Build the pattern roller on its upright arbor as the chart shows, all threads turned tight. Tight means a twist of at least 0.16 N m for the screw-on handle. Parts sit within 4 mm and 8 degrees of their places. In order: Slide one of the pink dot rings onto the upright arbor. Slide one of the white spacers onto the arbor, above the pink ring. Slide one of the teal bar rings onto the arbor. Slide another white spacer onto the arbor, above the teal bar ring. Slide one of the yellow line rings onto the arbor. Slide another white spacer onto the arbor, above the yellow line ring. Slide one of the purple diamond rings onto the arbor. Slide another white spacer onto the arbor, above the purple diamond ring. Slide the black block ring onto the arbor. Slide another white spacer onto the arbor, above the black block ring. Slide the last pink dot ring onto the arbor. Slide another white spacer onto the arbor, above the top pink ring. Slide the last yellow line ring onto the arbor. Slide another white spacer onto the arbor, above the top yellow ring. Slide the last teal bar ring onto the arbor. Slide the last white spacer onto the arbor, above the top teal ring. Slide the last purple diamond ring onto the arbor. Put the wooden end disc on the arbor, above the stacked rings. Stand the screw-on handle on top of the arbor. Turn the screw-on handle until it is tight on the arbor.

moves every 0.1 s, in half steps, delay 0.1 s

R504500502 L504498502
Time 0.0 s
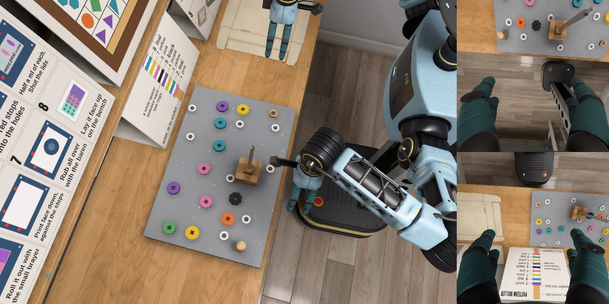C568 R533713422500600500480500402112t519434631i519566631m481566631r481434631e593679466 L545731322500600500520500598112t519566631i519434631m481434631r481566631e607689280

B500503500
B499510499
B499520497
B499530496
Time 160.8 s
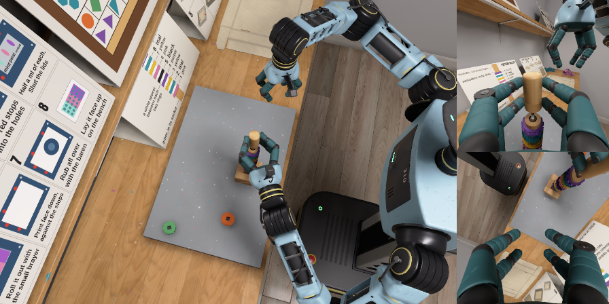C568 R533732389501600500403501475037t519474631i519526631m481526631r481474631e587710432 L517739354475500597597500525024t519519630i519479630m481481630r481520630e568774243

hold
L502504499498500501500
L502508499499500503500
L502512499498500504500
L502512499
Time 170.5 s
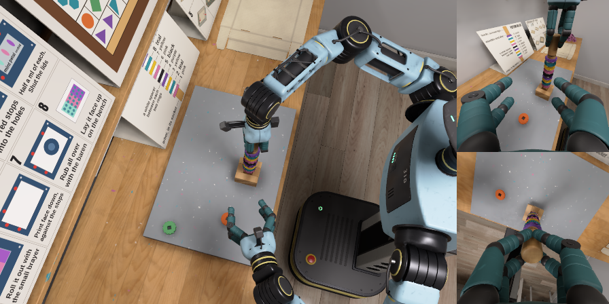C568 R517743355500600500508500600000t519492630i519507630m481508630r481491630e574699406 L512747308478537590597500524063t519540631i519461631m481461631r481540631e581750213

R503500501500564500500
hold
Rt499500500i500498499m500498499
Ri500499500m500498500r500502500
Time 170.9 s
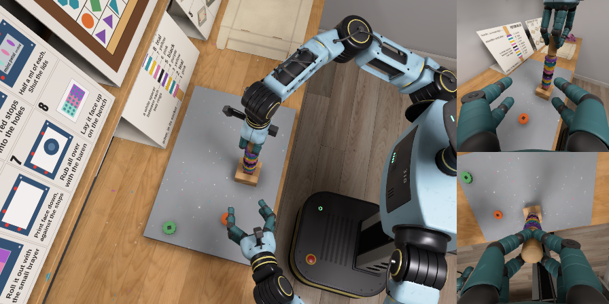C568 R517743355500600500544500590000t520493630i519507630m481508630r481491630e574698406 L512747308478537590597500524063t519540631i519461631m481461631r481540631e581750213

Rm500499500
Rr500501500
R504500502500498500500t499497501i500502500m500501500r500499500
R504500502500496500500t499493501i500506500m500505500r500495500
R504500502500494500500t499491502i500509501m500508501r500492501
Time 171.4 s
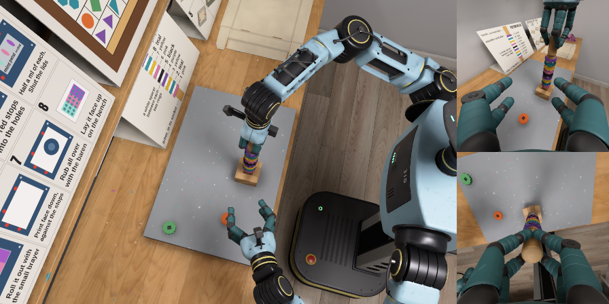C568 R517743355500600500543500590003t519490630i519509630m481510630r481490630e574698406 L512747308478537590597500524063t519540631i519461631m481461631r481540631e581750213

R502500503500486500500t499493501i500508501m500508501
R504500502500450500500t500495501i500507501m500506501r500494501
R504500502500408500500t500498500i500503500m500503500r500498500
R504500502500374500500i500501500m500501500
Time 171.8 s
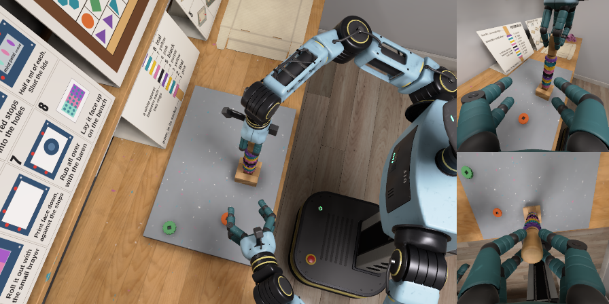C568 R517743356500600500524500597019t519482632i519518631m481517631r481483631e574699406 L512747308478537590597500524063t519540631i519461631m481461631r481540631e581750213

R503500501500356500500e497510499
R501498502498350501500
R503498501500348500500
R504498502500348500500
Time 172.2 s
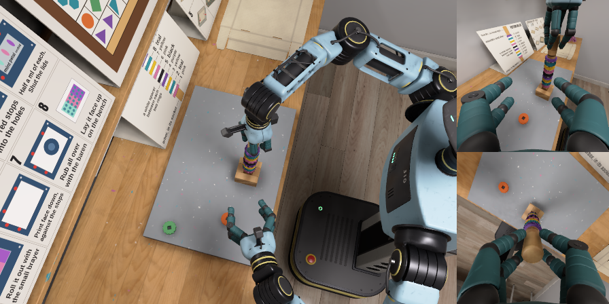C568 R517743356500600500449500586019t519483631i519518631m481517631r481483631e573701406 L512747308478537590597500524063t519540631i519461631m481461631r481540631e581750213

R504500502500348500500e496514500
R504500502500348500500
R502500503500348500500
R501500502500350500500e495510496
